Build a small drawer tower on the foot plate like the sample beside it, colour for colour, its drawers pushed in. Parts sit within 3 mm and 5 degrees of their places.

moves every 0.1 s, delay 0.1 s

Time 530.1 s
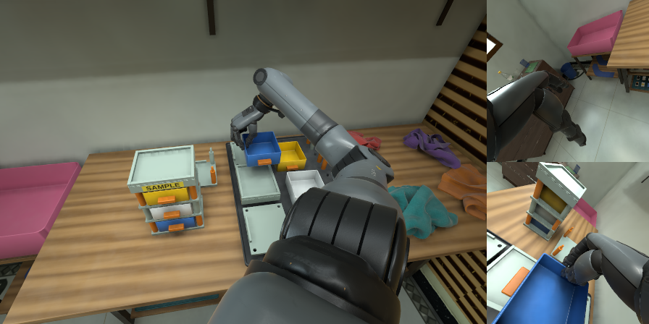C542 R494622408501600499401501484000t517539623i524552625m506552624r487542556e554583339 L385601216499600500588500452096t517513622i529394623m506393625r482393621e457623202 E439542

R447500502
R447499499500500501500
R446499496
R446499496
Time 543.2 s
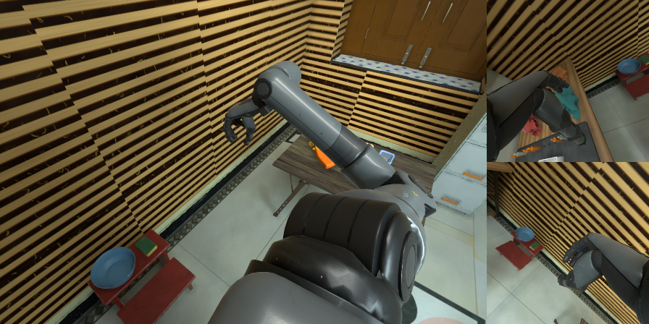C542 R496604391499600497410500543028t517524624i525569625m506568625r487541567e573587321 L385601217500600500588500452096t517513622i529394623m506393625r482393621e457623202 E439542

B500500491
hold
hold
hold
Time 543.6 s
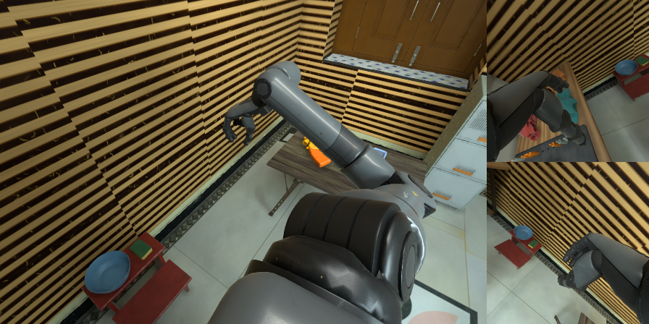C542 R496604392499600497410500543028t517524624i525569625m506568625r487541567e573587321 L385601217500600500588500452096t517513622i529394623m506393625r482393621e457623202 E439542

B502500502
B512500512
B526501527
R495501502 L496502501 B540502544
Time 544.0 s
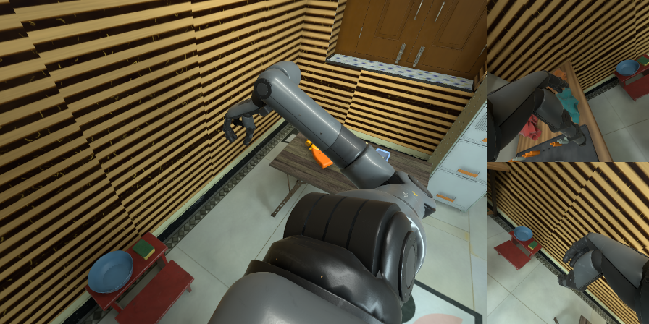C542 R495604392498600498410499543028t517524624i525569625m506568625r487541567e570588322 L384600217499600500588501452096t517513622i529394623m506393625r482393621e455623203 E439542

R491502502 B551503554
Le501499504 B556503557
B556503556
B551502551
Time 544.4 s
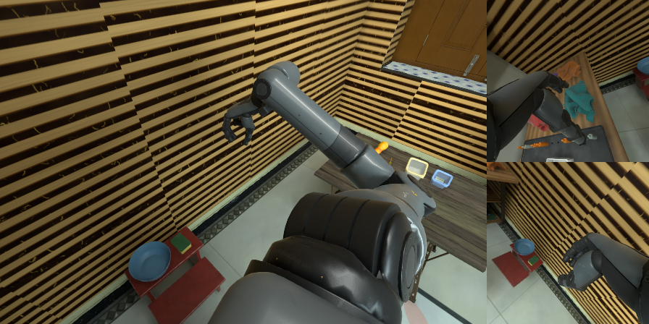C542 R496604391499600497410500543028t517524624i525569625m506568625r487541567e574587321 L385602216500600500588500452096t517513622i529394623m506393625r482393621e458623202 E439542

B542502542
B529501529
B514500514
R506498498 L504498499e499501496
